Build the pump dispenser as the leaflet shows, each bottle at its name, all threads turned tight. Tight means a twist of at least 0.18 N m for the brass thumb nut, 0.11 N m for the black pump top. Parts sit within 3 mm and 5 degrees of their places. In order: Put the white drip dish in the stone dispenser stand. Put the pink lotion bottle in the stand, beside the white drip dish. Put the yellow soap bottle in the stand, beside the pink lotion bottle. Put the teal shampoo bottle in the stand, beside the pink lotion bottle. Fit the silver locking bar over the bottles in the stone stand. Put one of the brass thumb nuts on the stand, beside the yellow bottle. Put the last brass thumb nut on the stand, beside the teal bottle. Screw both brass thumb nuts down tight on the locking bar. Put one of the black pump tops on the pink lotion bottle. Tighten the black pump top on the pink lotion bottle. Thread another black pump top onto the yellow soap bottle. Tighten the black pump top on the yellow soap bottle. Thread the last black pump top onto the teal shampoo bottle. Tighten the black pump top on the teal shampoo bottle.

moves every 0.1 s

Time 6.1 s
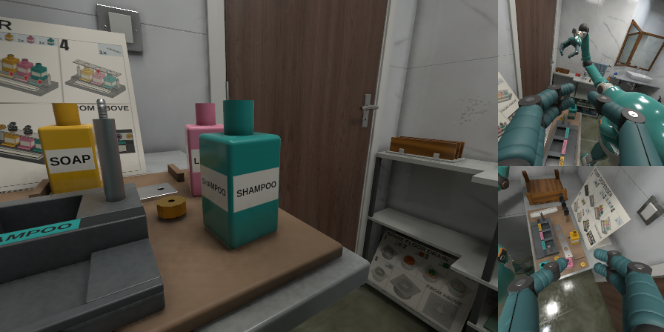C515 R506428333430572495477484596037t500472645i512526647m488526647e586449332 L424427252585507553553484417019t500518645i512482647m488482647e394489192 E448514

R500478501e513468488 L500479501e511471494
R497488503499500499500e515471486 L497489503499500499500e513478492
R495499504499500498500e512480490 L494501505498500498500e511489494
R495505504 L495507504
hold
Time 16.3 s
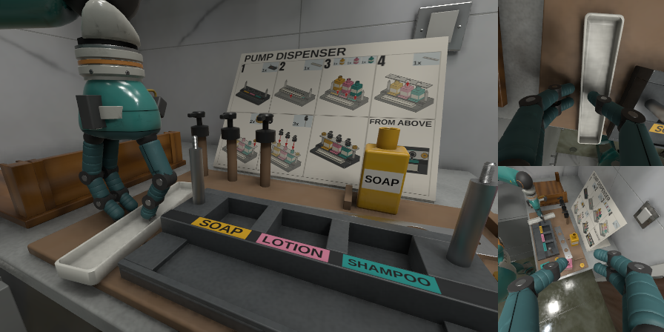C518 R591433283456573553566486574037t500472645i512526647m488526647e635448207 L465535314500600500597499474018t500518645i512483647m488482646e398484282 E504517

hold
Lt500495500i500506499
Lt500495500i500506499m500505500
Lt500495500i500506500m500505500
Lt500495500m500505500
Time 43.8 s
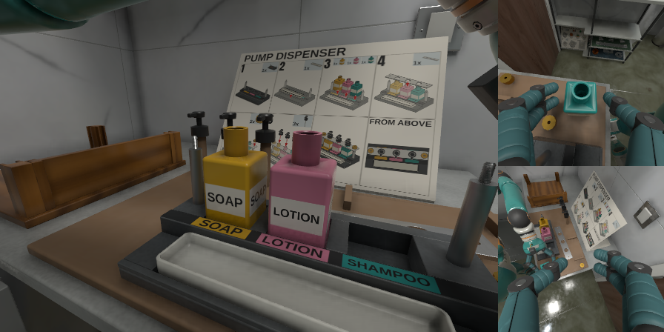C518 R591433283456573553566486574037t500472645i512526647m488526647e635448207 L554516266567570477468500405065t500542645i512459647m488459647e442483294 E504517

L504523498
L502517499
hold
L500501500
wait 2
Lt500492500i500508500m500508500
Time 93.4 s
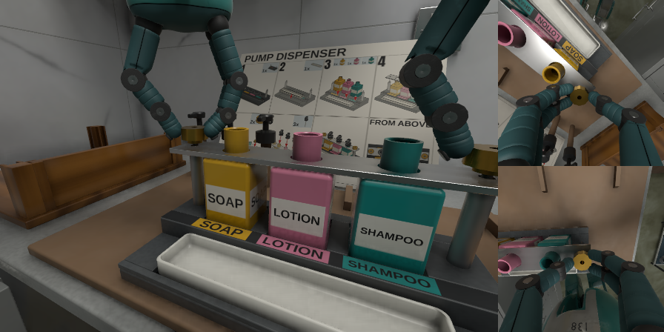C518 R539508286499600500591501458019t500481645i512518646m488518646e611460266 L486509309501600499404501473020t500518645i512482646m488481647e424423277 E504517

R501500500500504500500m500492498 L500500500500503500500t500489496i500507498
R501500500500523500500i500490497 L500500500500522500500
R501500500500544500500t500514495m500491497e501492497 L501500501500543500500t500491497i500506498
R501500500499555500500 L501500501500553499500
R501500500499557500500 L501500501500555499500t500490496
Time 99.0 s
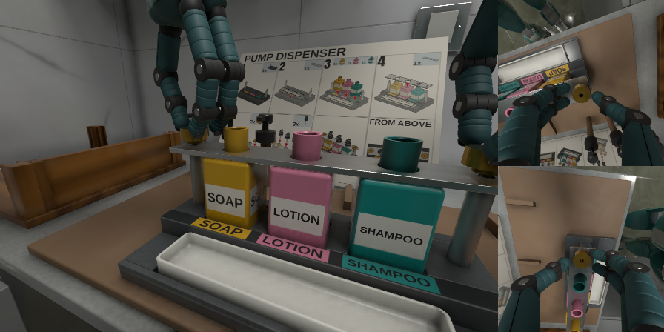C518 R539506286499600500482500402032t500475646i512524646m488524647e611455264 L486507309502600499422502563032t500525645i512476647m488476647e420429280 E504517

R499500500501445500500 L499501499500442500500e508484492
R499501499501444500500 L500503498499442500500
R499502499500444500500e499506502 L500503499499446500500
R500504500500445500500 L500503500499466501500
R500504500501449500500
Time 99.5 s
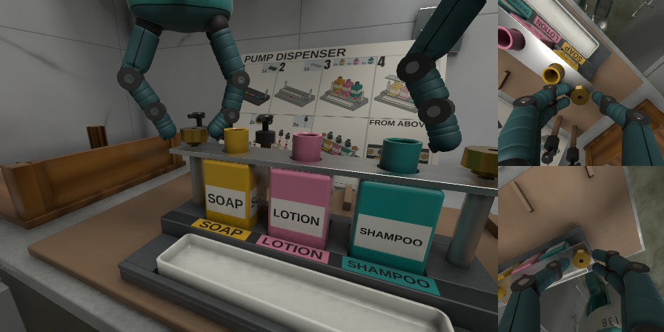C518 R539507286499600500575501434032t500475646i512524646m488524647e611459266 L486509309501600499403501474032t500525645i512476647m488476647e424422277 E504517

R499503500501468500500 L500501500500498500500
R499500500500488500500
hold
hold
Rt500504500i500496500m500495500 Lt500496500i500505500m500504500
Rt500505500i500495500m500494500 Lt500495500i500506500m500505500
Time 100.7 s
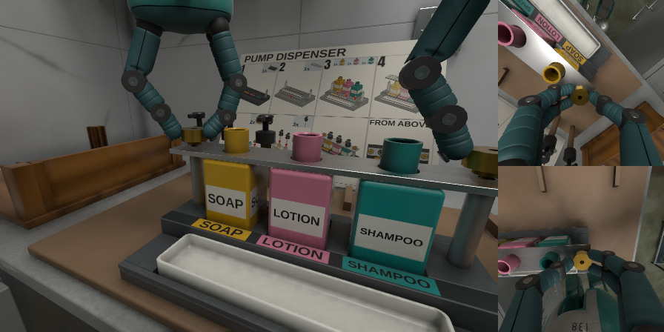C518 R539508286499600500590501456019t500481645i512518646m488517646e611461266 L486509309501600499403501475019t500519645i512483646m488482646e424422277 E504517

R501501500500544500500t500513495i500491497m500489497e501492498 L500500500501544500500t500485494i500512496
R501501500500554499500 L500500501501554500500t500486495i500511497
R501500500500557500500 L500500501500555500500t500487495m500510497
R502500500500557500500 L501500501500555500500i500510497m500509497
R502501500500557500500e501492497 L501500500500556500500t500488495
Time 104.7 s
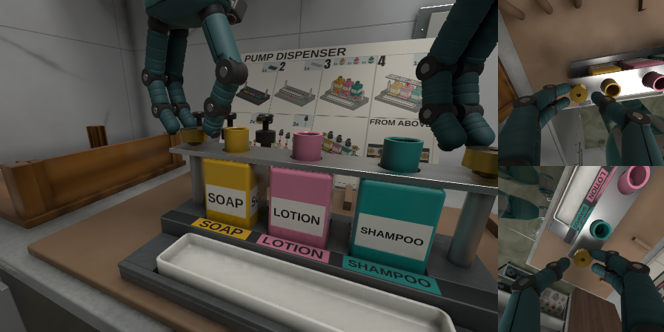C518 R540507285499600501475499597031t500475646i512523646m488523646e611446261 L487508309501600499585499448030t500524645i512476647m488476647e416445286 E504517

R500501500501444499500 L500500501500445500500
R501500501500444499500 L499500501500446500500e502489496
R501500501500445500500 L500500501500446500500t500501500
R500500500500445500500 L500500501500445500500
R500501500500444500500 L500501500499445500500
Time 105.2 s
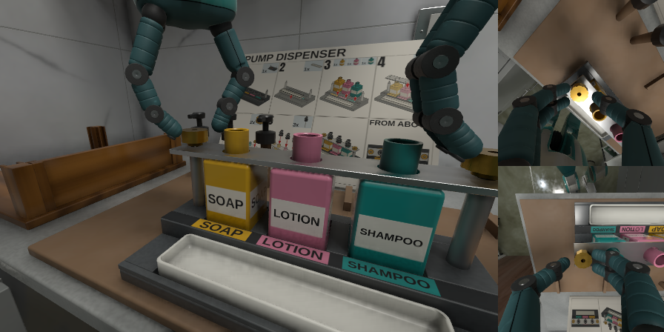C518 R540507285499600501404499527031t500475646i512524646m488524646e612450262 L487508309501600499589500546031t500525645i512476647m488476647e416440285 E504517

R499500501500444500500e500505502 L499499501500446500500e503488496
R500500501500445500500 L499499501500446501500
R500500501501445500500 L499500500499445501500
R500500501501445500500 L499501500500445500500
R499500500500445499500e499505503 L499500501500446500500e503488495
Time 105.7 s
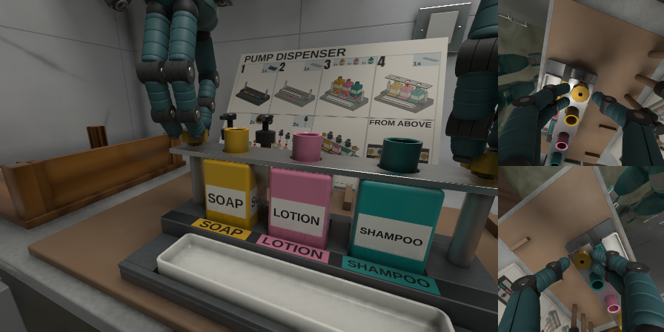C518 R540507286499600501428500431031t500475646i512524646m488524646e612454264 L486508309501600499507501600032t500525645i512476647m488476647e418435283 E504517

R499500500500444499500 L499499500500446500500
R499500500500444500500 L499499500500446500500
R499500500500445500500 L499500499500446500500
R499500500501445500500e499506502 L500500500500445500500e507486494
R499501500501444500500 L500501499499445500500
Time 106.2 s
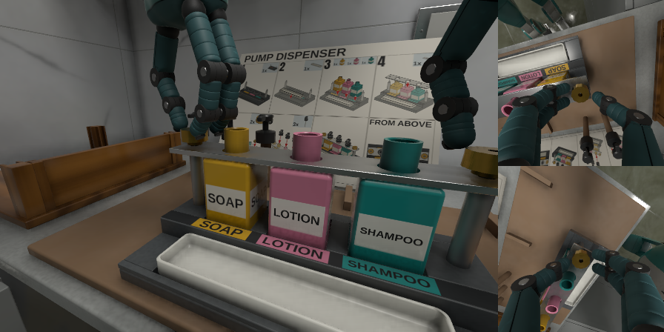C518 R539507286499600501523501403031t500475646i512524646m488524646e611457265 L486508309501600499419502558032t500525645i512476647m488476647e420428279 E504517

R499502499500444500500 L500502499499446500500
R499504499500445500500 L500504500500446500500
R500504500500449500500e500506502 L500504500500449500500
R500503500500468500500 L500502499500468500500e506492496
R500501500500488500500
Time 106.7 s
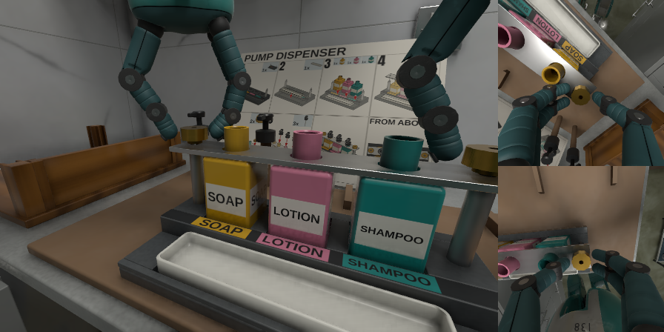C518 R539508285499600500590501457031t500475646i512524646m488524646e611461267 L486509309501600499403501474032t500525645i512476647m488476647e424422277 E504517

L500499500500498500500
hold
R500500500
Rt500504500i500496500m500496500 Lt500497500i500504500m500504500
Rt500505500 Lt500496500i500505500m500505500
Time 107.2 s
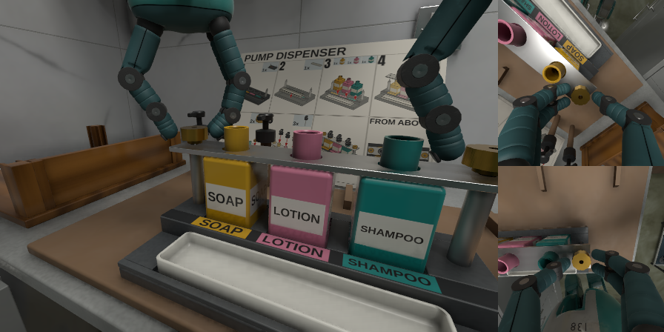C518 R539508285499600500591501459028t500477646i512522646m488522646e611461266 L486509309501600499404501472029t500524645i512478647m488478647e424422277 E504517

R500500501501500499500t500505500i500496500m500496500 Li500505500m500505500
Rt500504500i500496500m500496500 Lt500496500i500505500m500505500
Rt500503499i500499500m500499500 Lt500496500i500503500
R500500500t500509496i500494498m500495498 Lt500497499i500503499m500503499
Rt500513495i500491497m500492497 Lt500489496i500509497m500509497
Ri500492497 Lt500483492i500514494m500514494
Rt500512496i500491498m500492498 Lt500485494i500512496m500512496
Ri500491497 Li500512496m500512496
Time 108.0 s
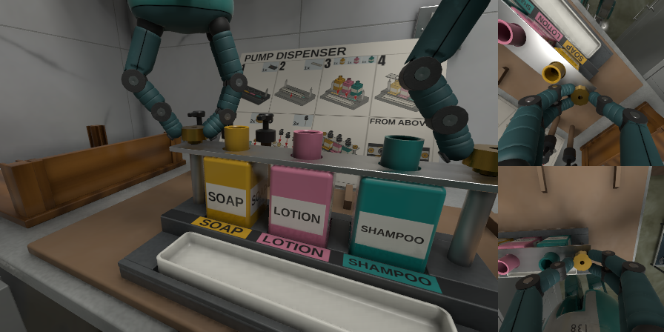C518 R539508286500600501591501459019t500481645i512518646m488518646e611461267 L486509309501600499404501472019t500519644i512483646m488483646e424422277 E504517

R500499500500504500500t500512495m500491497 L500499500500504500500
R501500500500524500500m500492497 L500499500500524500500i500511496
R501500501500545501500 L500499500500545500500t500486495
R501500501500555501500 L500500501500554500500
R501500500500557500500e501491497 L500500501500556500500t500487495m500511496
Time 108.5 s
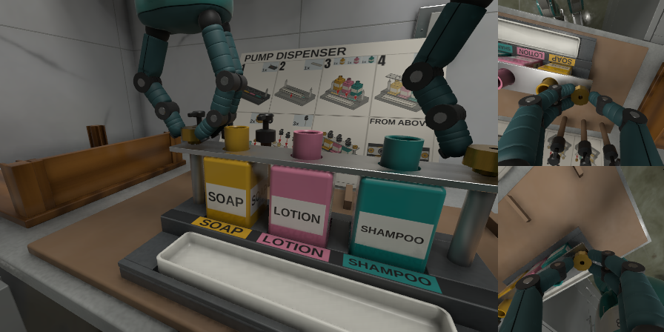C518 R539508286500600501546501411019t500482645i512518646m488518646e611460266 L486509309501600498407502537019t500519645i512484646m488483646e422426279 E504517

R501499500500558500500 L500500501500557500500i500510496
R501499500500558501500 L501500501500557500500i500510497m500510497
R501500500500558501500t500514495i500491497m500491497 L501500501500556500500t500488496e497510505
R501500500500557500500 L501500500500556499500
R501499499500557500500e500490497 L501500500500556499500
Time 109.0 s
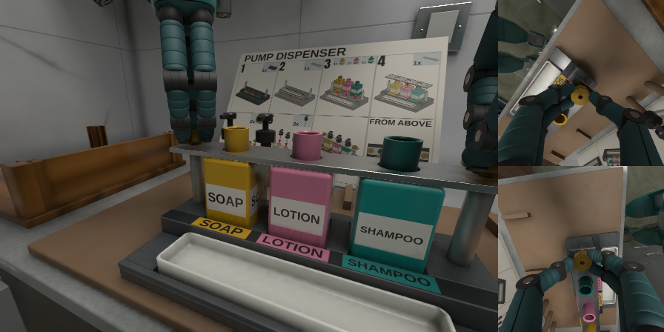C518 R539508286500600501444501417019t500482645i512518646m488518646e611456265 L486509309501600498487502599019t500519645i512483646m488483646e419433282 E504517

R501500499500558501500 L501500500500557500500i500510497
R501500499500558501500 L502500500501557500500t500489496i500509497m500509497
R501500499500557500500e500492498 L502500499500556499500i500509497
R500500499500557500500t500512495 L502500499500556499500t500490497
R500499499500557501500 L502500499500557499500i500508497m500508497e499508503
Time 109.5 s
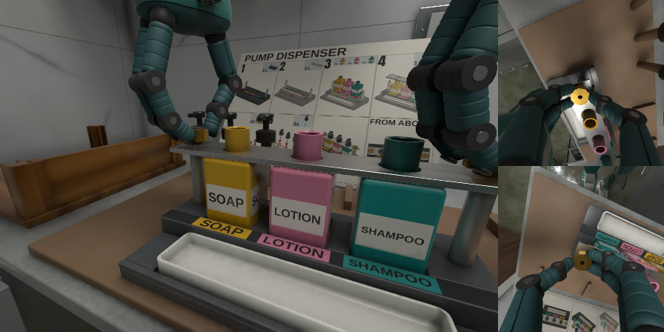C518 R540508286500600501401500510019t500482645i512518646m488518646e612452263 L486509309501600498580500560019t500519645i512483647m488483647e417439285 E504517

R500499499500557501500m500492497 L502500499500557500500t500491497
R500500499500558500500 L502500498500557500500
R500500499500558500500e499491498 L501501498500557499500t500492497
R500499499500557501500 L501500498500556499500i500508497m500508497
R499500499500557501500 L501500498500556499500e498507502
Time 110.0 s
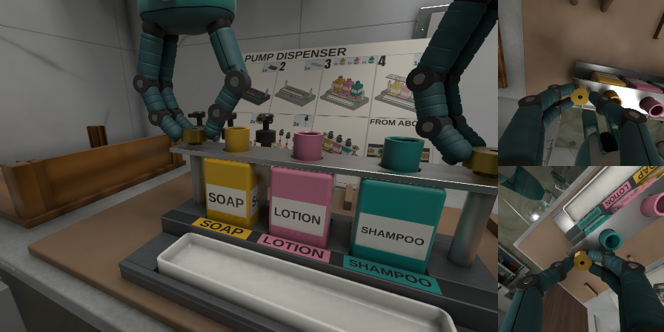C518 R539508285499600501461499592019t500482645i512518646m488518646e611448262 L486509309501600499592499460019t500519645i512483646m488482646e416445286 E504517

R499500500500558500500m500490497 L501500498500557500500
R499499500500558500500t500513495i500490497 L500500498500557500500
R500499500500558501500e497490497 L500500498500557499500
R500500500500557501500 L500500498499557499500t500491496i500509497m500509497
R500500500500557500500 L500500498500557500500e499506502
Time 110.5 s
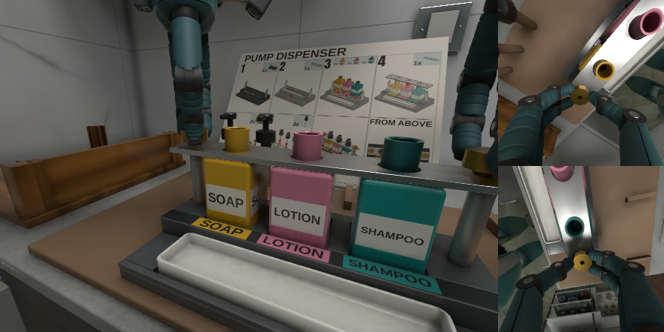C518 R539508285499600501563500578019t500482645i512518646m488518646e610443261 L486509309501600499510499401019t500519645i512483646m488482646e415449287 E504517

R500500501500558500500 L500501499500556500500
R500500501500554500500 L500500499500553500500t500490497m500510497
R500499501500534500500 L500500499500533500500t500489496i500510496m500511496
Rt500512496i500491497m500492498 L500500499499512500500t500488496
Li500510497
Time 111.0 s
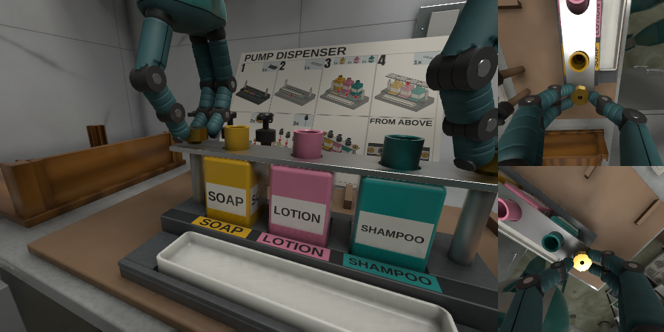C518 R539508285500600501596500526019t500481645i512518646m488518646e609441261 L486509309501600499451499413019t500519645i512483646m488482646e414452288 E504517

L501500499500500500500
Ri500492497m500492497
Rt500509497i500494498m500494498 L500500499500499500500t500491497i500507498m500508498
R501498500500495500500t500503499i500498499m500498499e500497498 L500498499500494500500t500497499i500502499m500503499
R501496499500486500500t500499500i500501500m500501500e500497498 L501496499500486500500t500501500i500499500m500499500
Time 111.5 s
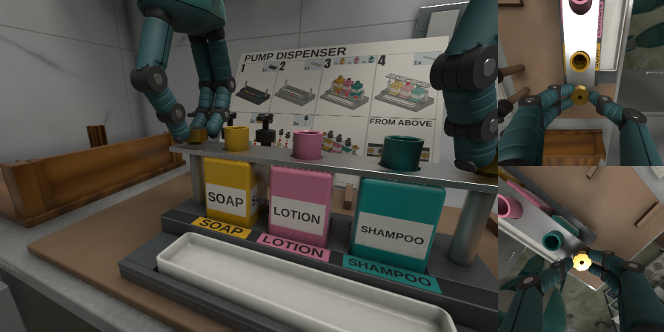C518 R539508285500600501595500532021t500480646i512518646m488518646e609441261 L486509309501600499456500410020t500519645i512482647m488481647e414452288 E504517

R500496499500469500500t500498500i500502500m500502500e501500499 L501496499499469500500t500502500i500498500m500498500
R500497499500453500500t500497499i500504500m500504500 L501497499499453500500t500503500i500497500m500497500
R501498500500445500500t500496500i500504500m500504500 L501497500500446501500t500504500i500497500e502488497
R501501499500444499500m500504500 L500500501500444501500t500502500m500498499
R500500499500444500500 L501500501500444500500
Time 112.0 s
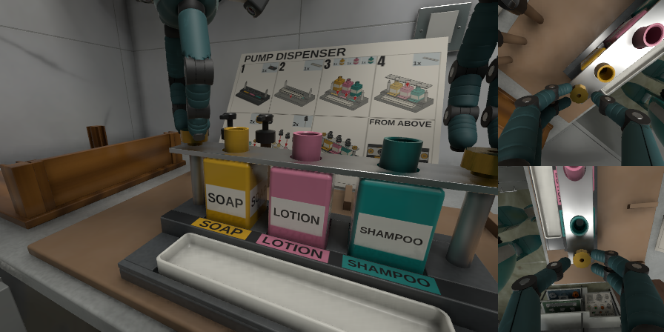C518 R539507285500600501533499594029t500476646i512523646m488523646e610444261 L486508309501600498543498410028t500523645i512479647m488478646e415447287 E504517

R500500500500443500500i500501500 L501500501500445500500t500501500i500498500
R501500501500443500500t500499500i500501500e501505501 L500500501500445501500i500498500m500499500e503489497
R501500500500444499500 L500500501500444501500i500498500
R501499500500444499500 L501499501500444500500t500501500
R501501500500444500500 L500500501500445500500
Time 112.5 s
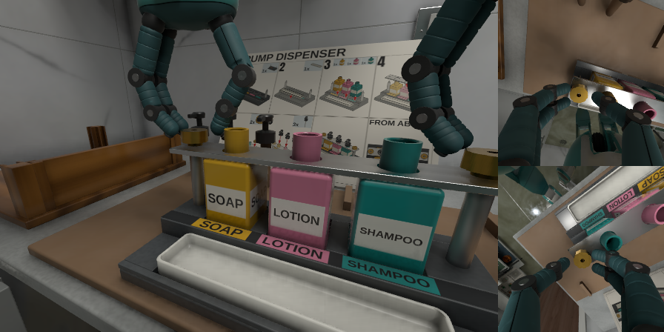C518 R539507285500600501434499575031t500475646i512524646m488524646e611448262 L487508309501600498600499491031t500524645i512477647m488477646e416443286 E504517

R501500501500444500500 L500499501500445500500e502490497
R501500501500444500500e499505502 L499500501500445501500
R500500501500443500500 L500500501500445501500
R500499501500443500500 L500500500500444500500
R500500501500444499500 L499500500500444500500e503488495
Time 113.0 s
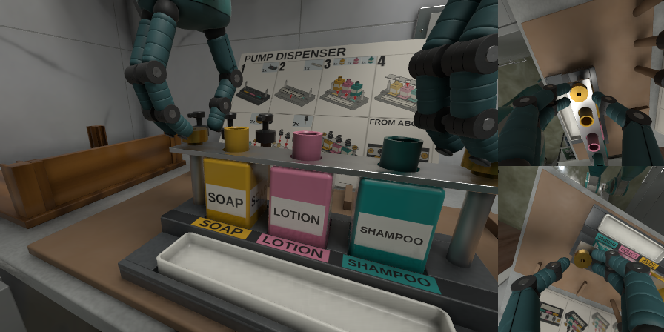C518 R540507286499600501402499480031t500475646i512524646m488524646e612452263 L486508309501600498558501581031t500525645i512476647m488477646e417438284 E504517

R499500501501444499500 L499500501500445501500
R499500501500444500500 L500499501500445500500
R499501500499444500500e499506503 L499501500500445500500
R499500501500443499500 L498500500500445500500e504486494
R499500500501443499500 L499499500500445500500
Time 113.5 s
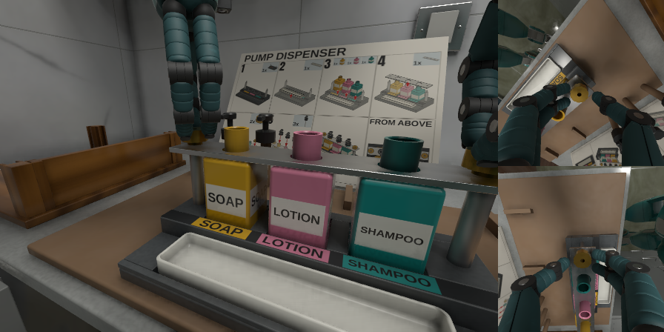C518 R539507286500600501469501405031t500475646i512524646m488524646e611455265 L486508310501600499460502592031t500525645i512476647m488477646e419431281 E504517

R499500500500444500500 L500499500500444500500
R499500500500444500500 L500500499499444501500
R499501500500444500500e499506502 L499501500499445501500
R499502500500444500500 L499502500500445500500
R500503500500443499500 L500503499501445500500
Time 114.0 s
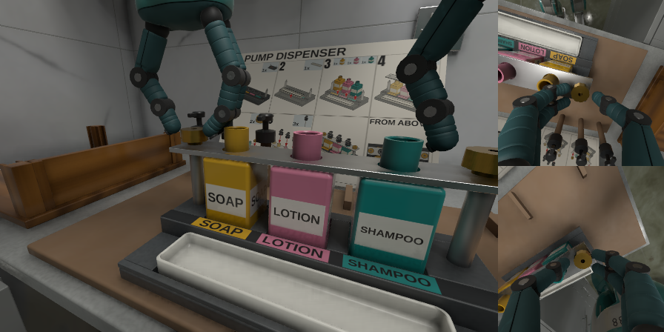C518 R539507286499600501559501419031t500475646i512524646m488524646e611460266 L486508310501600499402501522031t500525645i512476647m488477646e422425279 E504517

R500504499500447499500 L500504499500448500500e511486493
R499503499500467500500 L500502500500467500500e509490495
R500501500 L500500500
R500500500500498500500
hold
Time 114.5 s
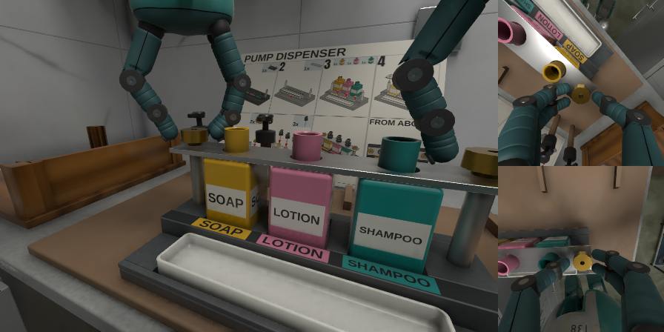C518 R539508286500600501591501459031t500475646i512524646m488524646e610463267 L486509309501600499404501473031t500525645i512477647m488477646e425422277 E504517

hold
Rt500504500i500497500m500496500 L500500499t500497500i500505500m500503500
Rt500505500i500496500 L499500498t500496500m500504500
Rt500505500i500496500m500496500 L499499498t500496500i500505500
Rt500505500i500496500m500496500 Lt500496501i500505500m500504501
Rt500505500i500496500m500496500 Lt500496500i500502499m500504500
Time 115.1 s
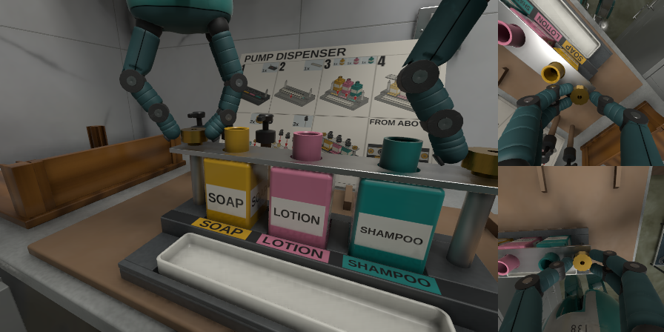C518 R539508286500600501591501459023t500480646i512520646m488520646e610463267 L486509309501600499404501473023t500521645i512481647m488480647e425421276 E504517

Rt500500499i500496500m500501500 Lt500495500i500500499m500499500
Rt500506498i500497499m500497499 Lt500495498i500505498m500504498
Rt500515494i500491496m500489496 Lt500486494i500513496m500512496
Rt500522491i500485494m500484494 Lt500479490i500520493m500519493
R500500500500504500500t500517493i500488496m500487496 L500500500500504500500t500479490m500519493
R501499500500523500500 L500500500500524500500
R501499500501544501500i500489497e502491496 L500500501500545500500i500517494m500517494
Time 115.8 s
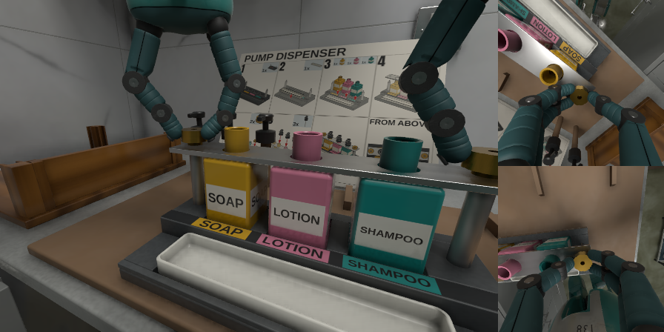C518 R539508286500600501584501446018t500482645i512517646m488518646e610462267 L486509309501600499401501488018t500518645i512484646m488482646e424423277 E504517

R501499500501554501500i500489496 L500500501500556500500t500480491i500516494
R501499500500556501500 L501500501500558500500t500481491m500516494
R501499500499556501500 L501500501500558500500
R501499500500556501500e501491497 L501500500500558499500i500515494
R501499499500556500500 L502500500500558499500t500481492
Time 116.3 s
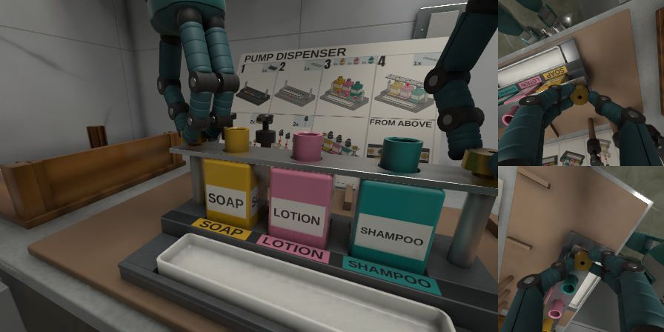C518 R539509286499600501497501400018t500482645i512517646m488518646e611458265 L486509309501600498441502581018t500518645i512484646m488482646e419431281 E504517

R501499499500556500500 L502500500500559500500
R501499499500556501500 L502500499501559500500e497511505
R500499499500556501500 L502500499501558499500
R500499499500556501500e500490497 L502500499500558499500
R500499500500556501500 L502501499500559500500
